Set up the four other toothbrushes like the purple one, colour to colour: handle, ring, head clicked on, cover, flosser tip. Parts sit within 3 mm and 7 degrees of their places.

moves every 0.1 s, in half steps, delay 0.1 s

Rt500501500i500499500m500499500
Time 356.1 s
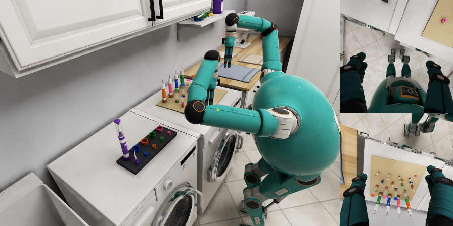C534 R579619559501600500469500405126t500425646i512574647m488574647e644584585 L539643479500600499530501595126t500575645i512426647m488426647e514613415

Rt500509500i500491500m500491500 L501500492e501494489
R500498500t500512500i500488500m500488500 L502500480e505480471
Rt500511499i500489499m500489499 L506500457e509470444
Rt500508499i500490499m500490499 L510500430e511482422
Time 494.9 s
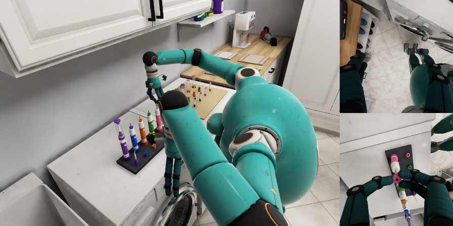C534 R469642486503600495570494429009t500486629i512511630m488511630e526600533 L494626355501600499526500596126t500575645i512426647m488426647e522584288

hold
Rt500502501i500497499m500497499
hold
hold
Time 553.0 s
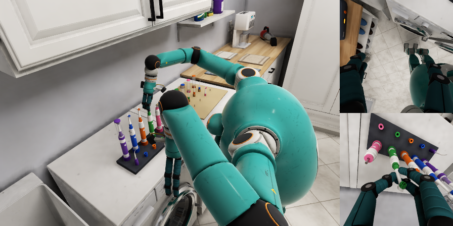C534 R458642473479597492481488403000t500494645i512512646m488502644e524597530 L494626355500600499526500596126t500575645i512426647m488426647e523584288

hold
R498504501
hold
R500504500
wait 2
Rt500506498i500489496m500497499
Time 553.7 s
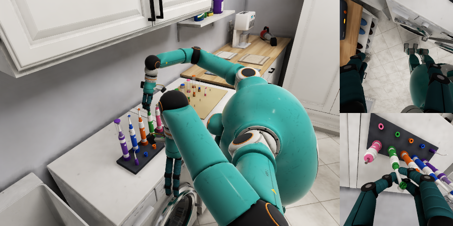C534 R458642473479597492481488403000t500494645i512512646m488502644e524597530 L494626355501600499526500596126t500575645i512426647m488426647e523584288

R500502500t500502499i500496499m500499500
Rt500499500i500501500m500501500
Rt500498500i500502500m500502500
Rt500497500i500503500m500503500
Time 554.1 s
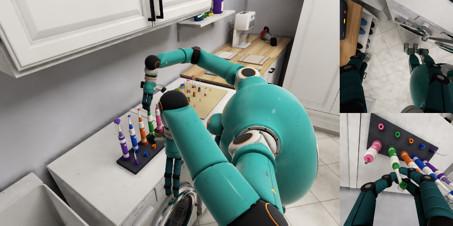C534 R458642473479597492481488403000t500493645i512514647m488503644e524597530 L494626355501600499526500596126t500575645i512426647m488426647e523584288

Rt500495500i500504500m500504500
Rt500484500i500512499m500515501
Rm500516502
Ri500506500
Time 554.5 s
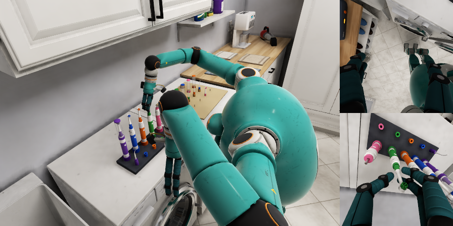C534 R458642473479597492481488403022t500480645i512523646m488515645e524597530 L494626355501600499526500596126t500575645i512426647m488426647e523584288

Ri500499500m500507501
hold
Ri500498500
R500498500
R500488500m500501500
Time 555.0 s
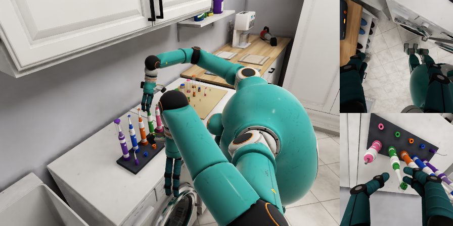C534 R458642473479597492481488403029t500476645i512523646m488522646e524597530 L494626355501600499526500596126t500575645i512426647m488426647e523584288

R500472500
R500448500
R501428502
R504430505
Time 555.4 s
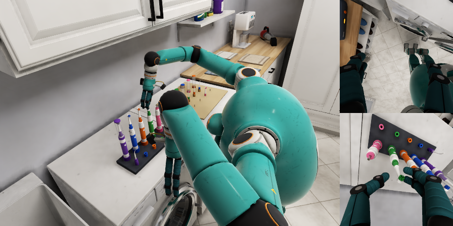C534 R458636473479597492481488403030t500476645i512523646m488522646e524594530 L494626355501600499526500596126t500575645i512426647m488426647e523584288

R509444511
R523456528
R538468547
R553482565500496500500
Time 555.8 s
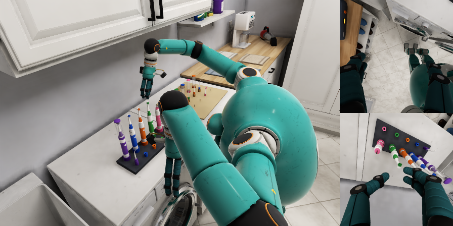C534 R461623476479597492481488403030t500476645i512523646m488522646e527588530 L494626355501600499526500596126t500575645i512426647m488426647e523584288

R563494578500494500500e578496555
R567506582503494500500
R567516582504494499500
R565522581504492499500
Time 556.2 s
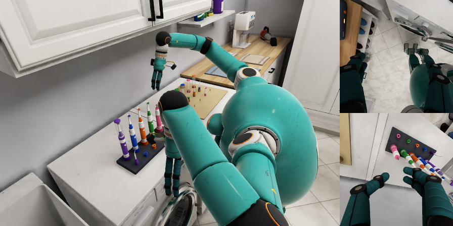C534 R475621495479597492485489402030t500476645i512523646m488522646e548588544 L494626355501600499526500596126t500575645i512426647m488426647e523584289

R565526581506490501500
R564530579504490502500
R565532581504490502500
R564534579506490501500
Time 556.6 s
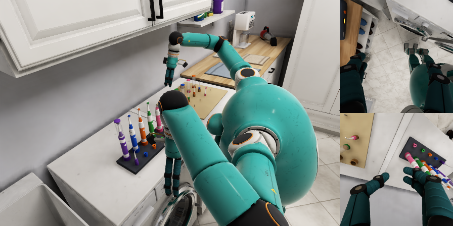C534 R490628513478597493493491401030t500476645i512523646m488522646e571590550 L494626355501600500526500596126t500575645i512426647m488426647e523584289

R563534578506490501500
R563534578507490502500
R565532581507488502500
R564530579506488501500
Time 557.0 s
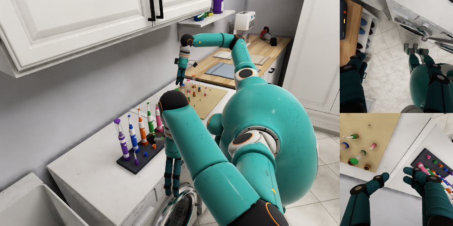C534 R502634528477597495500495400030t500476645i512523646m488522646e588589550 L494626355501600499526500596126t500575645i512426647m488426647e523584289

R565530581506490501500
R565530581505490503500
R565530581504492502500e563488472
R566530578506494501500e549494478
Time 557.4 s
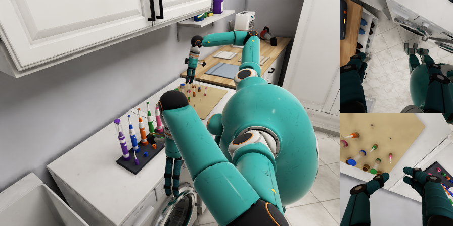C534 R516641546476597496508498400030t500476645i512523646m488522646e606584544 L494626355501600499526500596126t500575645i512426647m488426647e523584288

R564532579
R565534581503496500500
R563538578
R563542578
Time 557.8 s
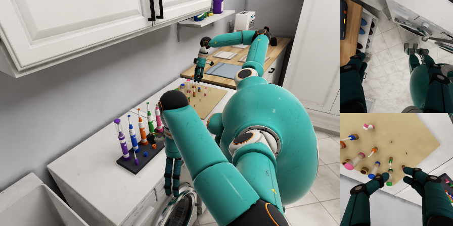C534 R531649563476597496512499401030t500476645i512523646m488522646e615583539 L494626355501600499526500596126t500575645i512426647m488426647e523584288

R560546575
R552552564
R541556554
R525552534503500500500
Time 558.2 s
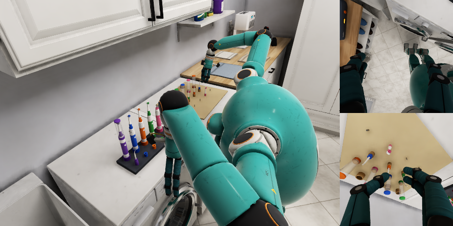C534 R543659579476597496513499401030t500476645i512523646m488522646e617583539 L494626355501600499526500596126t500575645i512426647m488426647e523584288

R511542514
R504526505e497510505
R500514500
R500508500
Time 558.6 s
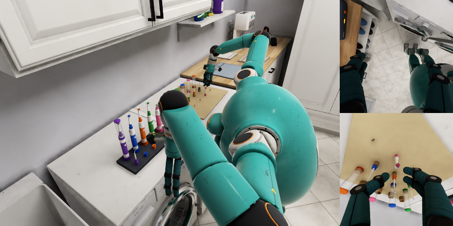C534 R547669584475597496513500401030t500476645i512523646m488522646e615585540 L494626355501600499526500596126t500575645i512426647m488426647e523584289

R500504500
hold
hold
hold
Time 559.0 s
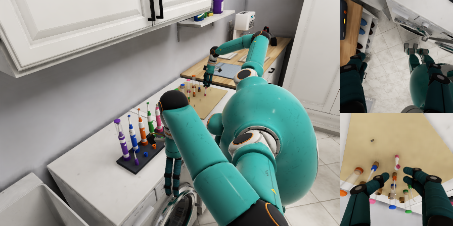C534 R547670584475597497513500401030t500476645i512523646m488522646e615585540 L494626355501600499526500596126t500575645i512426647m488426647e523584288

R499510498
R497522497
R497540500
R498552501
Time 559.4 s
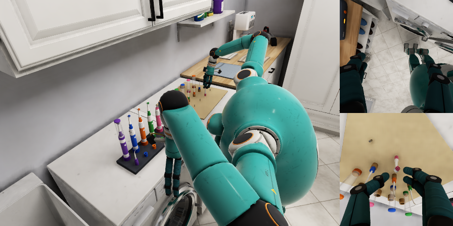C534 R546674584475597496513500401030t500476645i512523646m488522646e613585542 L494626355501600499526500596126t500575645i512426647m488426647e523584288

R501552502
R501544502502500499500
R500528500
R499514498
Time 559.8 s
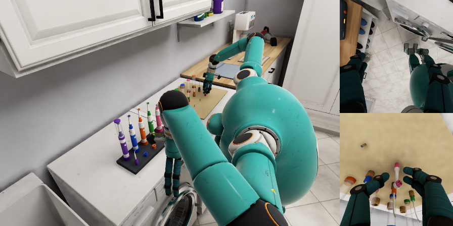C534 R546684584476597497513500401030t500476645i512523646m488522646e609587544 L494626355501600499526500596126t500575645i512426647m488426647e523584288

R500508500
R500508500
hold
hold
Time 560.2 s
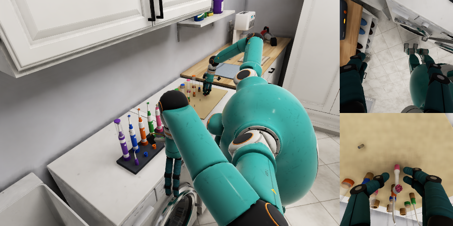C534 R546685584476597497513500401030t500476645i512523646m488522646e609587544 L494626355501600499526500596126t500575645i512426647m488426647e523584288

hold
R500498500t500504500i500495500m500495500
hold
R500498500i500495500
Rt500503501i500495500m500495500
Rt500503501i500495500m500495500
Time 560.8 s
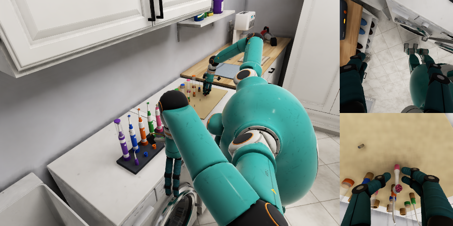C534 R546685584476597497513500401021t500480645i512518646m488518646e609587544 L494626355501600499526500596126t500575645i512426647m488426647e523584288

Rt500504500i500495500m500495500
Rt500505500i500495500m500495500
Rt500505500i500495500m500495500
Rt500505500i500495500m500495500
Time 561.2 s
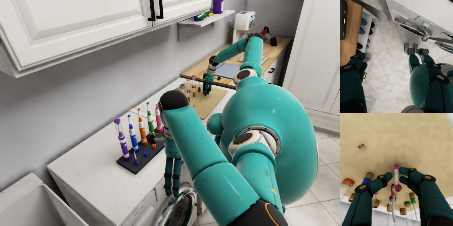C534 R546685584476597497513500401012t500484645i512513647m488513647e609587544 L494626355501600499526500596126t500575645i512426647m488426647e523584288

Rt500505500i500500499m500495500
R501500502t500505500i500501500m500495500
Rt500501500i500498500m500499500
Rt500504498i500492498m500497498
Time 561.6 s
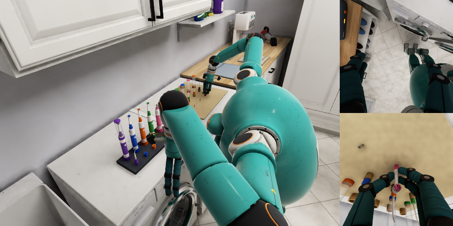C534 R546685584476597497513500401003t500489646i512512647m488507647e609587544 L494626355501600499526500596126t500575645i512426647m488426647e523584288

Rt500508496i500488496m500495497
Rt500511494i500487495m500493496
hold
R500494500t500510495i500487494m500496498
